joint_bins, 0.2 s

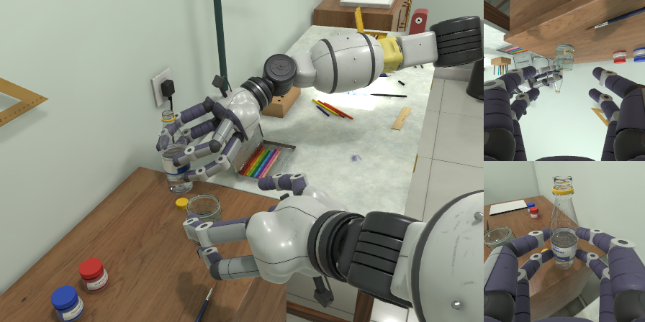R joints 72 -5 -72 37 117 -30 32, 1020 285 86, 40 85 -34, 91 -42 0, 52, tips 29 -39 234, 29 38 234, -29 39 234, -29 -40 234. L joints -30 119 3 124 -30 -17 45, 756 458 144, 81 -38 -45, 42 91 0, 129, tips 29 77 234, 29 -78 235, -29 -77 235, -29 77 235. Torso joints 586. Camera 463 926 653, 42 -70 -57, -88 -47 -6

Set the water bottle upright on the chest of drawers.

128 128 128 128 128 128 128 67 128 123 129 128 134 129 128 134 129 128 122 129 128 128 128 128 128 128 128 164 128 128 128 128 128 128 128 128 128 128 128 128 128
